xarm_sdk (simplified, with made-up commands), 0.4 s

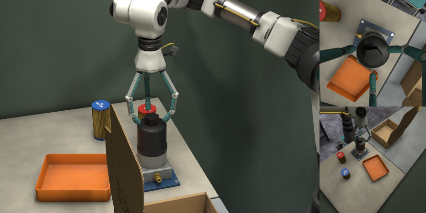R 506 -156 1019, 0 0 -100, 0 100 0, 73, tips 0 -46 199, 36 21 199, -36 21 199. Base. Camera 673 1050 1739, -14 -86 -49, -99 16 0
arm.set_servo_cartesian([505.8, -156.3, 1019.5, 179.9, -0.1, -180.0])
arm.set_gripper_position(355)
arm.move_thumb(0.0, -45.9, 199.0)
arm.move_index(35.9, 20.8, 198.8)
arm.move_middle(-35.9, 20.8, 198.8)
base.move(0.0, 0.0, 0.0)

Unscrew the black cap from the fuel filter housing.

arm.set_servo_cartesian([505.0, -158.1, 980.6, 179.9, -0.1, -180.0])
arm.set_gripper_position(463)
arm.move_thumb(0.0, -53.6, 199.2)
arm.move_index(46.9, 27.5, 199.4)
arm.move_middle(-46.9, 27.5, 199.4)
base.move(0.0, -0.1, 0.0)
